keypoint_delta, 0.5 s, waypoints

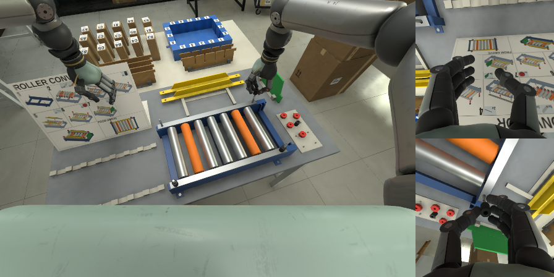R 216 516 543, -3 100 3, -74 -4 67, 15, tips 0 -16 144, 23 12 146, 0 17 147, -23 13 146. L -399 464 446, 0 100 0, -98 0 -18, 38, tips 0 29 145, 23 -27 147, 0 -27 147, -23 -27 146. Base. Head 0 60. Camera 678, 0 87 50, 100 0 0

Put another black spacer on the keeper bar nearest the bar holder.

R500508496491499515512499496t500505498i500501500m500494498r500500500 L500500500496500499505500501t500500500i500500500m500500500r500500500 B500500500
